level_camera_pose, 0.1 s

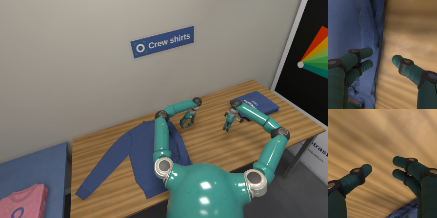R 353 1051 905, -13 99 7, -50 0 -86, 33, tips 0 -26 145, 12 24 147, -12 24 146. L 47 1072 965, -40 91 -13, 85 42 31, 30, tips 0 25 146, 12 -23 147, -12 -23 147. Base. Camera 1185, -8 67 74, 99 11 0
R588763476487599507450500414033t500500500i500500500m500500500 L512768491460591487585542531030t500500500i500500500m500500500 B500500500

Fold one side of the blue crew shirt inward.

R588763476487599507450500414032 L514769489457589485584546530030
